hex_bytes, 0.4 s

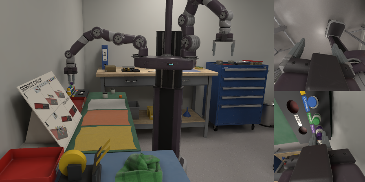R -513 330 1712, 1 100 0, -99 1 -12, 20. L 526 76 1365, 1 100 0, -93 1 36, 94. Base. Camera 431, 0 22 97, 100 -1 0

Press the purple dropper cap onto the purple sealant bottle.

7FB7FE864800800800FFF800800800800800800000800800800
